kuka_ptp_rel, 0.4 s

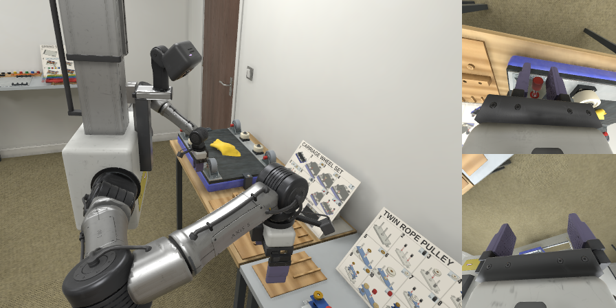R joints 151 73 -130 107 111 -104 31, 407 -448 438, 0 0 -100, 0 -100 0, 94. L joints 40 98 -69 125 78 -63 48, 292 487 112, 0 0 -100, -28 96 0, 30. Torso joints 346. Base. Camera 233 -927 932, 14 88 -46, 99 -12 7

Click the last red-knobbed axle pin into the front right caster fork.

R: PTP_REL {A1 -0.02, A2 -0.05, A3 0.01, A4 -0.06, A5 0.00, A6 0.03, A7 -0.03}
L: PTP_REL {A1 -0.76, A2 1.54, A3 -0.97, A4 2.17, A5 -1.15, A6 1.56, A7 1.31}
